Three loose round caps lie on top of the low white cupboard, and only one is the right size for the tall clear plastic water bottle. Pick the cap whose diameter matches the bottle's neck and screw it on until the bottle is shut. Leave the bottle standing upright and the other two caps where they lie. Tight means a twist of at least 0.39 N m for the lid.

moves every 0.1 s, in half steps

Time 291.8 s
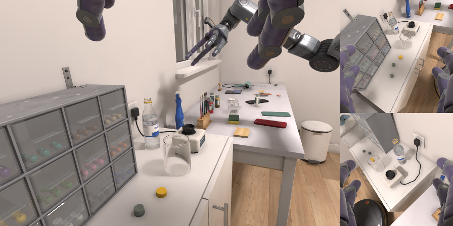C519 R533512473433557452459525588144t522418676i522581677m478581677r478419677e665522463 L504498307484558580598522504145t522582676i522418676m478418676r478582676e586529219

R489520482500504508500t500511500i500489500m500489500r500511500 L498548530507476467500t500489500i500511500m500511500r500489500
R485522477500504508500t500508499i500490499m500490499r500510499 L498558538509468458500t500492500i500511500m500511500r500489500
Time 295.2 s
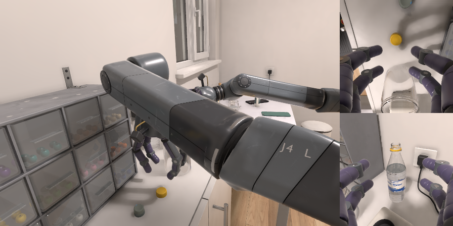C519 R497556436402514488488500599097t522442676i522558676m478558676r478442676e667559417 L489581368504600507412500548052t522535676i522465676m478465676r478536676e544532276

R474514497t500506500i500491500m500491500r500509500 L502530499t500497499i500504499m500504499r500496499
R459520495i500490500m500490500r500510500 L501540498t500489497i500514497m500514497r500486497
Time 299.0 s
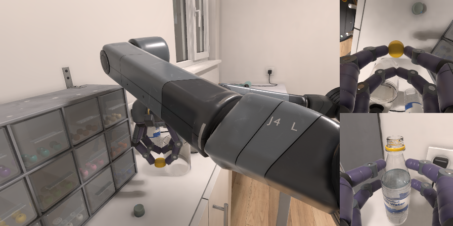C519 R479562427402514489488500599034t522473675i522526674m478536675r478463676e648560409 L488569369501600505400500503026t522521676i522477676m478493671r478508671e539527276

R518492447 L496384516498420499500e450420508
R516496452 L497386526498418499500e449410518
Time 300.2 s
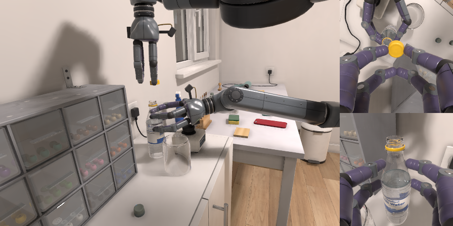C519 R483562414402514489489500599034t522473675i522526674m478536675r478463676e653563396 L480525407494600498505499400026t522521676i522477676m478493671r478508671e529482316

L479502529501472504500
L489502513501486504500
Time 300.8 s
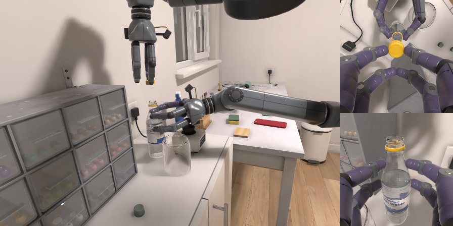C519 R483561414402514489489500599034t522473675i522526674m478536675r478463676e653563396 L476525412492600498522500403026t522521676i522477676m478493671r478508671e531480322

hold
hold
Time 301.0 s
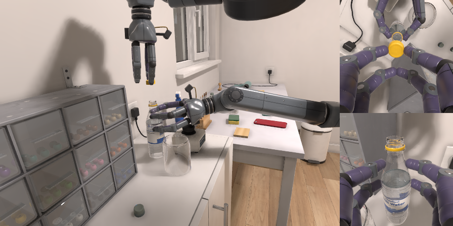C519 R483562414402514489489500599034t522473675i522526674m478536675r478463676e653563396 L477525412492600498522500403026t522521676i522477676m478493671r478508671e531480321

Ri500487496r500523494
R501496498 L499498498
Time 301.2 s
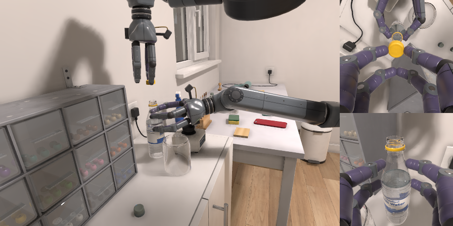C519 R483561414402514489489500599034t522473675i522526674m478536675r478463676e653563396 L477525412492600498522500403026t522521676i522477676m478493671r478508671e531480321

hold
L502496499
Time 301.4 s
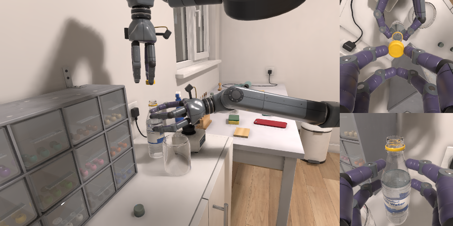C519 R483561413402514489489500599034t522473675i522526674m478536675r478463676e653563396 L476525412492600498522500403026t522521676i522477676m478493671r478508671e531480321

R502498499
hold
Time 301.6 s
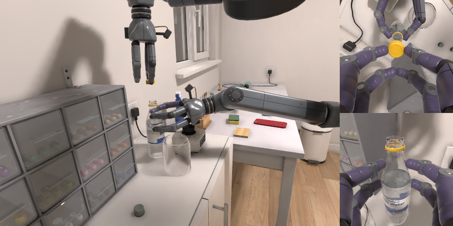C519 R483561413402514489489500599034t522473675i522526674m478536675r478463676e653563396 L476525412492600498522500403026t522521676i522477676m478493671r478508671e531480321

hold
L501518498t500489497i500518494m500503499r500497499
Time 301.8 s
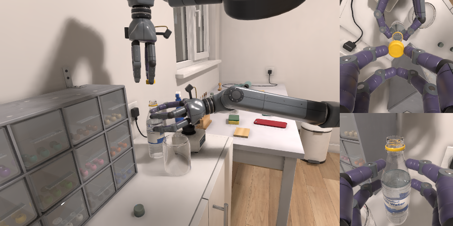C519 R483561413402514489489500599034t522473675i522526674m478536675r478463676e653563396 L477525412492600498522500403026t522521676i522477676m478493671r478508671e531480321

L501538496t500491497i500515495m500500501r500500501
L501548496t500493498i500512496m500497501r500503501
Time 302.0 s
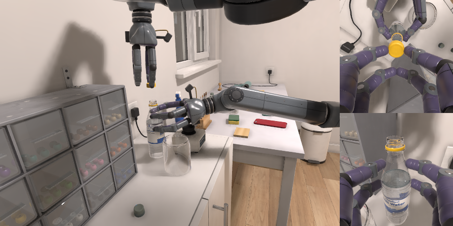C519 R483561413402514489489500599034t522473675i522526674m478536675r478463676e653563396 L477529412492600498522500403026t522522676i522477676m478492672r478509672e530482320

L501546498t500494498i500510497m500496501r500504501
L501542498t500495498i500508497m500496501r500505501
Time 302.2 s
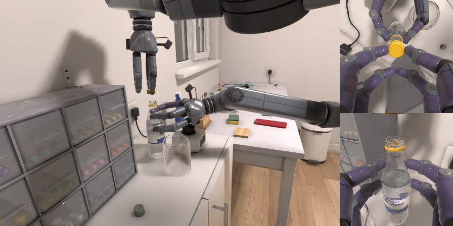C519 R483561413402514489489500599034t522473675i522526674m478536675r478463676e653563396 L476534411492600498522500403027t522522676i522477676m478491673r478510672e530484319

L502538499t500495499i500507498m500496502r500504502
L502532499t500495499m500496502r500504502
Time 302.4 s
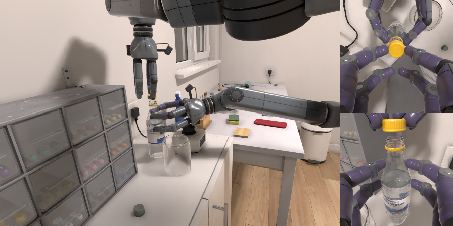C519 R483561413402514489489500599034t522473675i522526674m478536675r478463676e653563396 L477538411492600498522500403027t522523676i522476676m478488673r478513673e530486319

L502524499t500496499i500506499
L502518499i500505499
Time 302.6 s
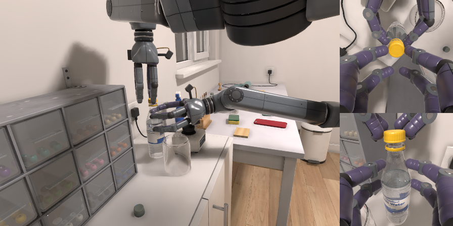C519 R483561413402514489489500599034t522473675i522526674m478536675r478463676e653563396 L477541411492600498522500402028t522523677i522476676m478486675r478515674e530488319

L502514499m500498500r500502500
hold
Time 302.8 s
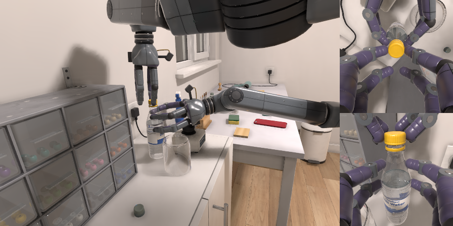C519 R483562413402514489489500599034t522473675i522526674m478536675r478463676e653563396 L477543411492600498522500402027t522522676i522476676m478485675r478516675e531488319

Ri500488497
hold
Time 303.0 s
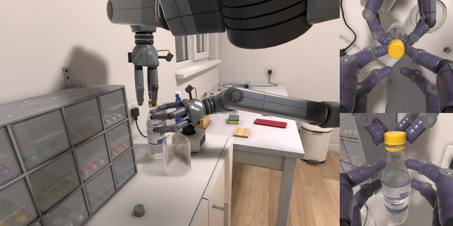C519 R483562413402514489489500599034t522473675i522526674m478536675r478463676e653563396 L477543411492600498522500402027t522522676i522476676m478484675r478517675e531488319

hold
Rt500512496i500484495m500474492r500527492 L499504504500526500500t500495499i500508498m500502500r500498500
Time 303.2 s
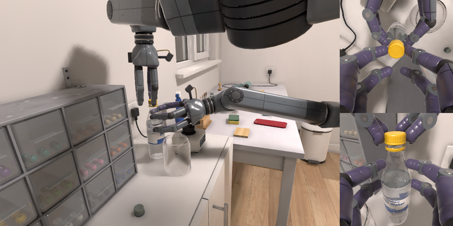C519 R483562413402514489489500599034t522473675i522526675m478536676r478463676e653563396 L477543411492600499522500402027t522522676i522476676m478484675r478517675e531488319

Rt500517494i500477492m500467489r500534489 L500504508500556500500t500488496i500518494m500512496r500488496
Ri500476491m500466488r500535488 L504504513501580502500t500480492i500529488m500523490r500477490e494484493
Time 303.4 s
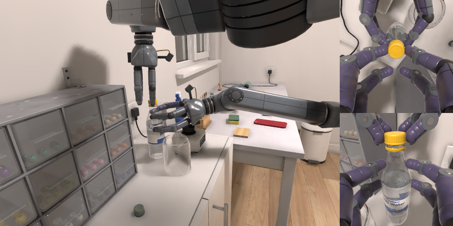C519 R483562413402514489489500599033t522474675i522526674m478536675r478463675e653563396 L477543412493600500509500400027t522522676i522476676m478485675r478516674e531488319

Rt500517493 L504504515501594502500t500478490i500532486m500524488r500476488e494478493
Rm500465488 L506502513501600502500t500479491i500530487m500515492r500485492e495486497
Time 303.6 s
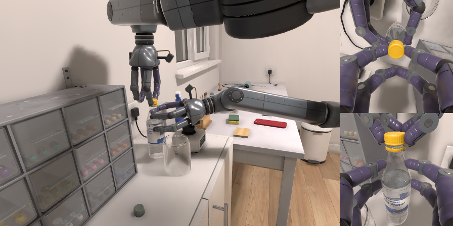C519 R483561413402514489489500599032t522474674i522525674m478535675r478464675e653563396 L477543414493600503468500405025t522521676i522477675m478494671r478508671e530485318

L508504514500600500500t500481493i500528489m500513494r500487494
Rt500516494 L511504511500600500500t500482493i500527489m500512494r500488494
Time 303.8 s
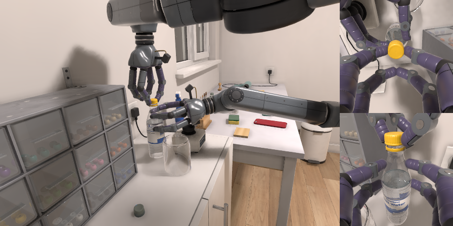C519 R483561413402514489489500599032t522474674i522526674m478535675r478464675e653562396 L478543416494600505436500423025t522521676i522477675m478494671r478508671e530485319

L515504508501602502500t500483493m500511494
L517502508501602502500i500526490r500489495
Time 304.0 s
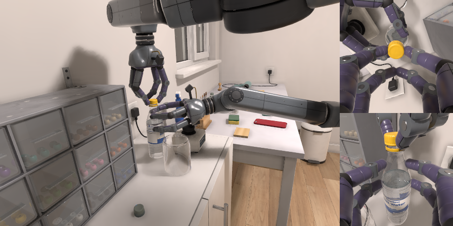C519 R483562413402514489489500599032t522474674i522525674m478535675r478464675e653562396 L479543417496600507417500445025t522521676i522477675m478494672r478508671e530485318

L518502503500600500500t500483494m500510495
L517502501500600500500i500525490
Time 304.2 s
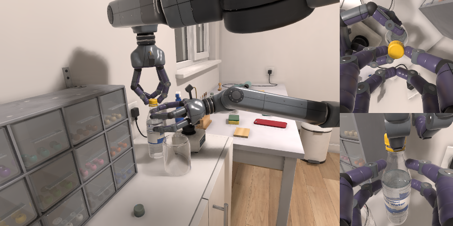C519 R483561413402514489489500599032t522474674i522525674m478535675r478464675e653562396 L481543418499600508401500489025t522521676i522477676m478493671r478508671e530485319

L518502497502602499500
L517502493500602500500
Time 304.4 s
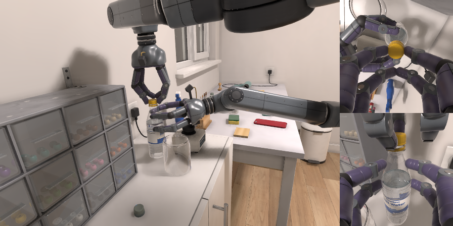C519 R483561413402514489489500599032t522474674i522525674m478535675r478464675e653562396 L483543418501600508401500517025t522521676i522477675m478493671r478508671e530485319

L516502489500600500500r500490495
R502496499 L513500488500600500500t500484494i500524491m500509496r500491496
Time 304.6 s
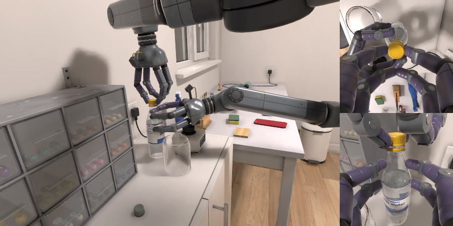C519 R483562413402514489489500599032t522474674i522525674m478535675r478464675e653562396 L485543417505600506420500560025t522521676i522477675m478493671r478508671e530484319

L513500486500600500500
L510502485500600500500
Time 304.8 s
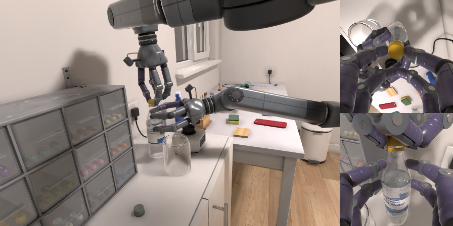C519 R483561413402514489489500599032t522474674i522525674m478535675r478464675e653562396 L486543416507600504448500585025t522521676i522477675m478493672r478508671e530484319

L505502482500602500500i500523491
L503500481500602500500
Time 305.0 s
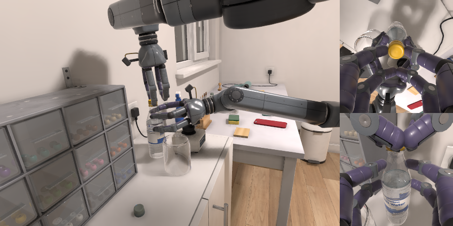C519 R483562413402514489489500599032t522474674i522525674m478535675r478464675e653562396 L487543414507600501483500599025t522521676i522477675m478493672r478508671e530484319

L501500481500600500500
L497500482500598500500
